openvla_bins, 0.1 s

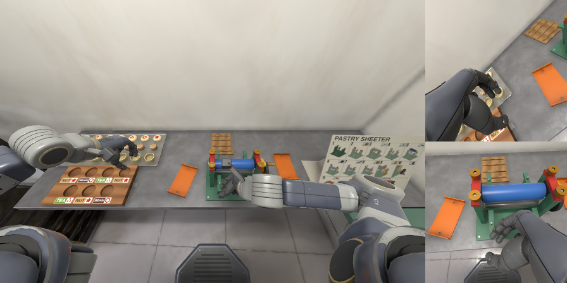R 36 186 528, -56 63 54, 36 -40 84, 24, tips 15 27 125, 23 67 126, 6 66 125, -10 40 67, -22 39 59. L -303 67 511, 0 67 75, -18 73 -66, 40, tips 15 -19 125, 24 -75 126, 6 -75 125, -10 -40 66, -21 -39 60. Base. Head 0 48. Camera 1528, 0 -67 -75

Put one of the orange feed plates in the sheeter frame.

112 132 137 132 135 117 64 128 128 128 128 128 128 128 128 128 128 128 128 128 128 128 128 128 128 128 128 128 107 128 128 128 128 128 128 128 128 128 128 128 128 128 128 128 128 128 128 128 128
